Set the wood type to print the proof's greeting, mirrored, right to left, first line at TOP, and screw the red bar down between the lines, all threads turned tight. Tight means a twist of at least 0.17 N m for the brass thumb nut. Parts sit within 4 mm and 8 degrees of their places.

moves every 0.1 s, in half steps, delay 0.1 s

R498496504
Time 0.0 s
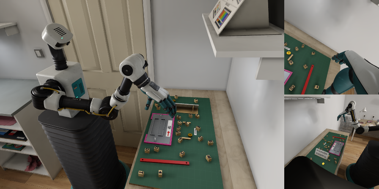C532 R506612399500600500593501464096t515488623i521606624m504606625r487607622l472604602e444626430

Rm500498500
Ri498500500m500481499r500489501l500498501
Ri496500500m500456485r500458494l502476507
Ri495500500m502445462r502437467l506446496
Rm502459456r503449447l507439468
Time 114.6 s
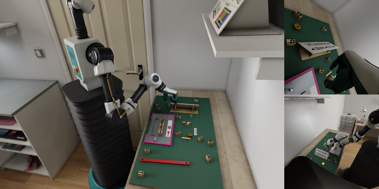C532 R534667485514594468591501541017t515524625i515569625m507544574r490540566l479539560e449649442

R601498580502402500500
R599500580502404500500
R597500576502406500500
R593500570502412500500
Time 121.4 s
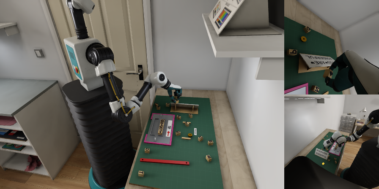C532 R538665492519594472585499553009t515530624i516564625m507545563r490542556l478542551e452650445

R412516437498590502500
R426540444498576502500
R441558458496560502500
R460560470496540502500t502511497r500501500
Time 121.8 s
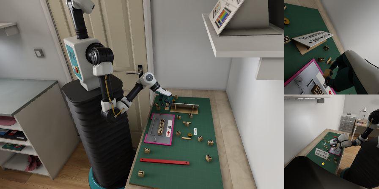C532 R520669479500594467600499497009t515530624i516564625m507545563r490542556l478542551e435654455

R475546486498524502500
R490526495
hold
hold
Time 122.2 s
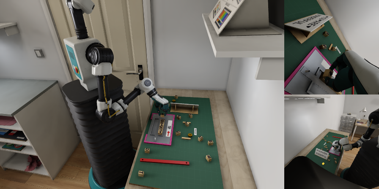C532 R514678474493594467597500477009t516530624i516564625m507545563r490543556l478542551e428654456

hold
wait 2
R502498504
R504498506
hold
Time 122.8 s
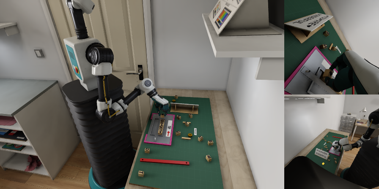C532 R514678474493594467597500478009t516530624i516564625m507545563r490543556l478542551e429654456

R500498504
hold
hold
R498510502500502500500
R496522502
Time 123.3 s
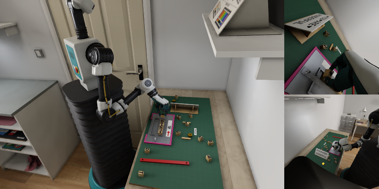C532 R515678475493594467597500478009t516530624i516564625m507545563r490543556l478542551e429654457

R494526502
R496522502
R498512500
R500506498
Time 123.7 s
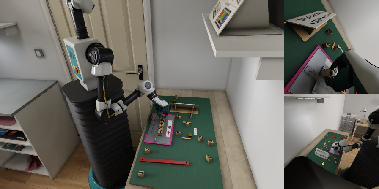C532 R514683475492594467597500477009t516530624i516564625m507545563r490543556l478542551e427654457

R500504498
R500508500
R502506502
R506504502
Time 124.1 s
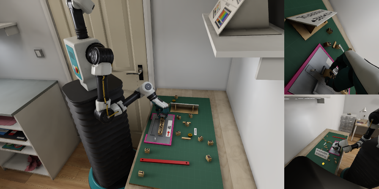C532 R514685474492594467597500477009t516530624i516564625m507545563r490543556l478542551e426654456

R506502502
R502502502
R500502502
hold
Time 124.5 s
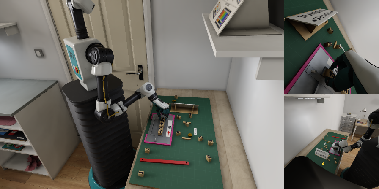C532 R515686474492594467597500477009t516530624i516564625m507545563r490543556l478542551e427654455

hold
hold
Rt500505499i500495499
Rt501500500i500499500
Rt500498500i500502500
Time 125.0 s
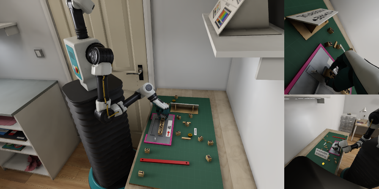C532 R515686474492594467597500477010t516530624i516564625m507545563r490543556l478542551e427654455

Rt500496500i500504500
hold
Rt500497500i500502500m500500501r500499501l500500501
Rt500498500i500501500m500499505r500498503l500499504
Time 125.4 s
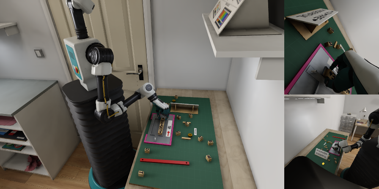C532 R515686474492594467597500477015t516526624i515568625m507545563r490543556l478542551e427654455

Rt499499500m500499506r500499503l501497504
R498492504t499499500m499500506r500498506l500499504
R498484504m499500506r500500504l500500502
R500474502m500500502r500500504l501500502
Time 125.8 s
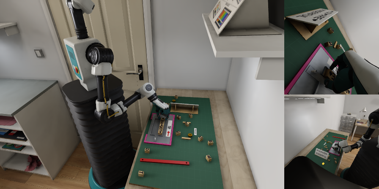C532 R515686474492594467597500477017t515525624i515569625m507544569r490541560l478539555e427654455

R504466498500502500500m500500502r500500502l501500502
R511468485500506500500m500500502r500500502
R522478467500514500500r500500502l500500502
R538490442500524502500m500500502r500500502
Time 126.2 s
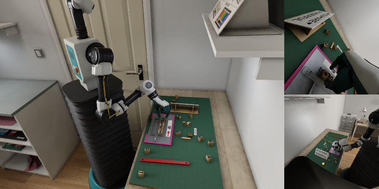C532 R515681473492594467597500475017t515524624i515569626m506544572r490541564l479540557e430654454

R557496414500534502500
R570498394500540500500r500499501l500500501
R575498381500546500500
R578494375498548500500
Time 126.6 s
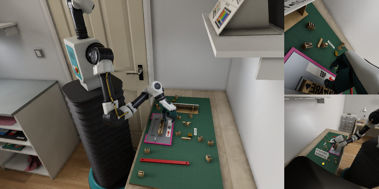C532 R525680458485594470590501457017t515524624i515569625m506544574r490541566l478540559e447645434

R582492369498552500500
R584494367498552500500
R586494366500552498500
R580494373500550498500
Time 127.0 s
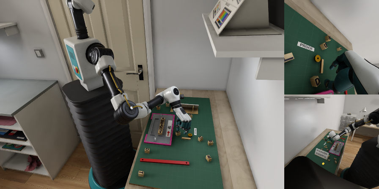C532 R540680433475594475571500430017t515524624i515569626m506544574r490540566l478540559e468623416

R573494385500544498500
R564496396500540500500
R553498413498534500500
R545500423498528500500
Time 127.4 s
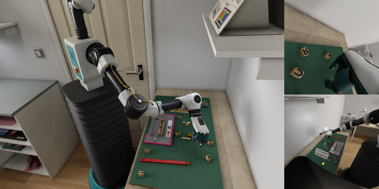C532 R555679410469594485546501411017t515524624i515569626m506544574r490540566l478540559e479620421

R536500440498522500500
R527500456498516500500
R516500475498510500500
R505500492
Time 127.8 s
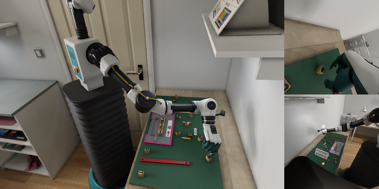C532 R563679396467594491529501404017t515524624i515569626m506544574r490540566l478540559e490622434

hold
hold
hold
hold
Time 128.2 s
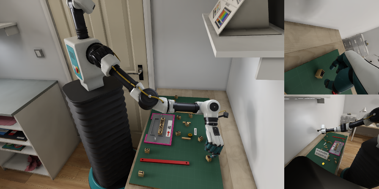C532 R564680395466594491528500404017t515524624i515569625m506544574r490540566l478540559e493622437

R496496504
R494496504
hold
hold
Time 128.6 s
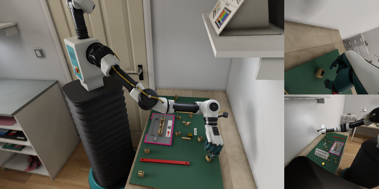C532 R564680395467594490528500404017t515524624i515569626m506544574r490540566l478540559e492622437

hold
R498504502500502498500
R500512502
R502520502500502498500
R502524502
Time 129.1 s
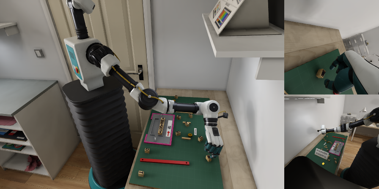C532 R564681395467594491527500404017t515524624i515569626m506544574r490540566l478540559e493622438

R498526502
R496526502
R494514502
hold
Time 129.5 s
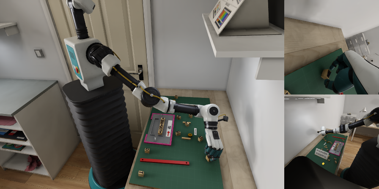C532 R565687395467594491527500404017t515524624i515569626m506544574r490540566l478540559e496623444

hold
hold
R496496502
Rt500505500i500495500
hold
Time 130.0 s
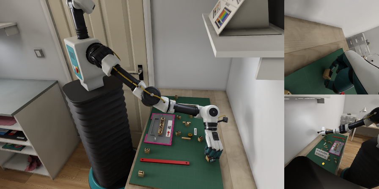C532 R565688395467594491527500404017t515524624i515569626m506544574r490540566l478540559e496623445

Rt500505500i500495500
R494494502t500501500i500498500
Rt500505499i500494499m500500499r500500499l501500499
Rt501509497i501490497m500500497r500500497l501500497
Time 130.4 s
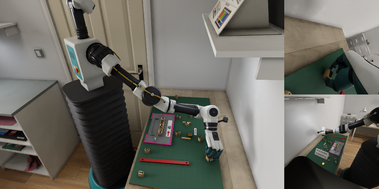C532 R565688395467594491527500404011t515528625i515565626m506544574r490540566l478540559e497622445

Rt501511497i502489497
Rm500500497r500500497
Rt501512497i502489497m500500497r500500497l500500498
Ri501489497m500500497r500500497l500500498
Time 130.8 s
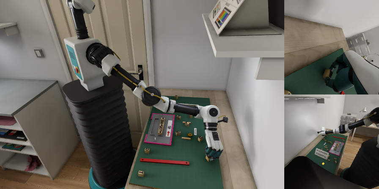C532 R565688395467594491527500404009t515529624i516564625m506544570r490540563l479540556e497623445

Rm500500497r500500497l500500498
Rm500500497r500500497l500501498
hold
Rm500500497r500501497l500501498
R494488502
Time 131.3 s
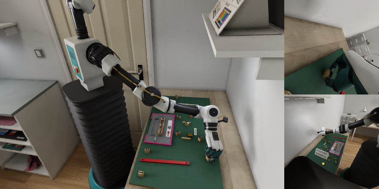C532 R565688395467594491527500404009t515530624i516564625m507544566r490540559l479540553e497623445

R494478502
R494464502t501511497m500501498r499501499l500501499
R494452504
R489452515500494500500
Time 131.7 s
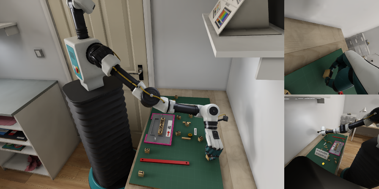C532 R565685395467594491527500404009t515530624i516564625m507544564r490541557l478541552e495623442

R478464531500486500500r500502499
R467480552500478500500
R458490567500472500500
R455494577502468500500
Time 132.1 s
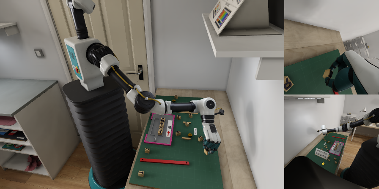C532 R562679400469594488535499406010t515530624i516564625m507545563r490543556l478542551e486622430

R447496589502462502500
R440496606502456502500
R431498618502450502500
R426498627502446502500
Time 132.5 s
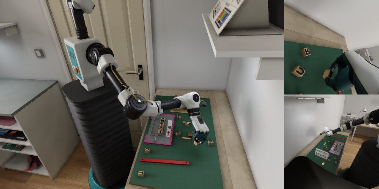C532 R552678416472594480556499417010t515530624i516564625m507545563r490543556l478542551e476618417

R424498631500442500500
R424498635500442500500
R424498635502442500500
R426498633502442502500
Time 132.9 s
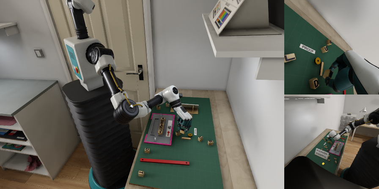C532 R538678440481594471583499444010t515530624i516564625m507545563r490543556l478542551e464624416

R431498622500446500500
R441498608500454500500
R453498585500464500500
R470498558500474500500
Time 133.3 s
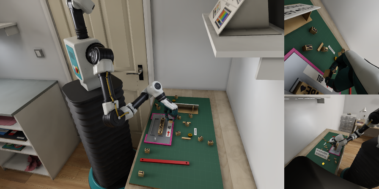C532 R525678462492594467597500476010t515530624i516564625m507545563r490543556l478542551e444645434

R482498533500484500500
hold
hold
hold
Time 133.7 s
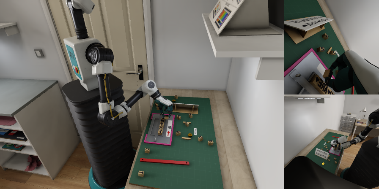C532 R520678470496594466599500489010t515530624i516564625m507545563r490543556l478542551e435650443

R500498504
B500500499
B494501490
B484504474
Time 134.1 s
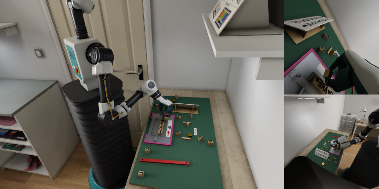C532 R521678470496594466599500489010t515530624i516564625m507545563r490543556l478542551e435650443

B473507457
B468508449
B470507451
B478505464
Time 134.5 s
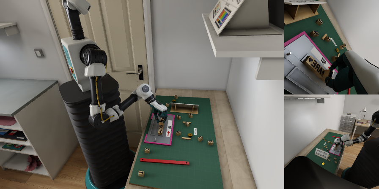C532 R507678455492594467598500478010t515530624i516564625m507545563r490543556l478542551e419650437

B490503483
hold
hold
hold
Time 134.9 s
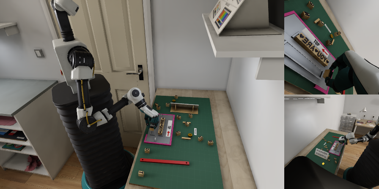C532 R497678446491594468596500472010t515530624i516564625m507545563r490543556l478542551e409651435

hold
hold
hold
hold
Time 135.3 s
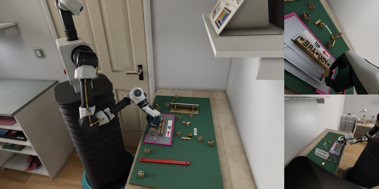C532 R498678446490594467596500472010t515530624i516564625m507545563r490543556l478542551e409650434

hold
hold
hold
R500512502500498500500
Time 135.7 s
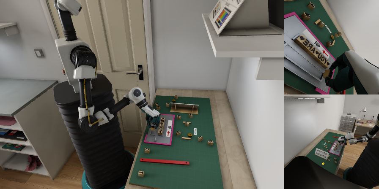C532 R498678446491594468596500472010t515530624i516564625m507545563r490543556l478542551e409650434

R500526502
R500534502498498500500
R500530502
R502520502
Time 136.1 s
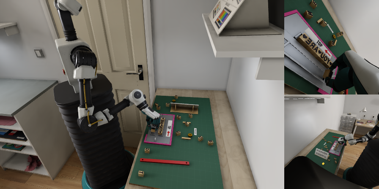C532 R498682446491594467596500473010t515530624i516564625m507545563r490543556l478542551e408650435

R500510502
R496502502
R492500502
R494502502
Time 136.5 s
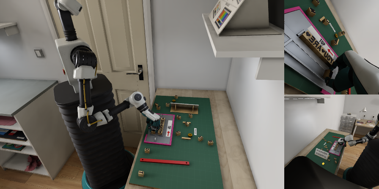C532 R498685446491594467596500473010t515530624i516564625m507545563r490543556l478542551e406651436

R498504500
hold
R498500500
R498500500
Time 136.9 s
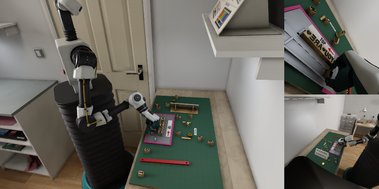C532 R497686446491594467596500473009t515530624i515564626m507545563r490543556l478542551e406650435

hold
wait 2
Rt500505499i501494498
Rt500499500i500499500
Rt500498500i500502500
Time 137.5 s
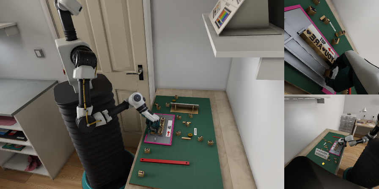C532 R497686446491594467596500473010t515530624i516565625m507545563r490543556l478542551e405650435

R500498502t500496500i500504500
Rt500496500i500504500
Rt500497500
Rm500499503r500499502l500499501
